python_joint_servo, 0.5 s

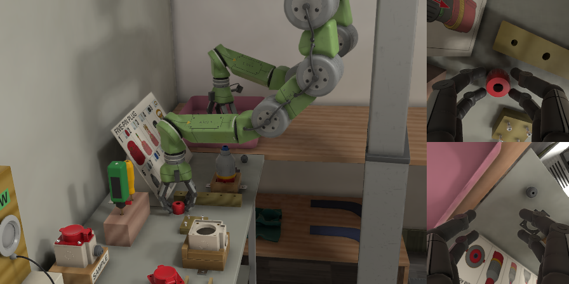R joints 12 -14 42 76 131 133 -21, 451 -276 910, 0 0 -100, -77 63 0, 63, tips 19 -39 147, 18 40 146, -18 39 147, -18 -40 147. L joints -6 -8 40 52 31 -101 63, 475 156 802, 0 0 -100, -90 -44 0, 35, tips 18 26 147, 18 -26 147, -18 -26 147, -18 25 147. Torso joints 825. Base. Camera -68 1493 1582, 28 -89 -37, -96 -28 -4
right.servo_j([0.208, -0.237, 0.737, 1.335, 2.293, 2.313, -0.371])
right.gripper.move(0.063)
right.move_thumb(0.019, -0.039, 0.147)
right.move_index(0.018, 0.040, 0.146)
right.move_middle(-0.018, 0.039, 0.147)
right.move_ring(-0.018, -0.040, 0.147)
left.servo_j([-0.101, -0.148, 0.707, 0.910, 0.550, -1.764, 1.106])
left.gripper.move(0.035)
left.move_thumb(0.018, 0.026, 0.147)
left.move_index(0.018, -0.026, 0.147)
left.move_middle(-0.018, -0.026, 0.147)
left.move_ring(-0.018, 0.025, 0.147)
torso.move(0.825)
base.move(0.000, 0.000, 0.000)

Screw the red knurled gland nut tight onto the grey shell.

right.move_index(0.018, 0.039, 0.146)
right.move_middle(-0.018, 0.040, 0.146)
left.gripper.move(0.018)
left.move_thumb(0.018, 0.015, 0.147)
left.move_index(0.018, -0.016, 0.147)
left.move_middle(-0.018, -0.017, 0.147)
left.move_ring(-0.018, 0.016, 0.147)
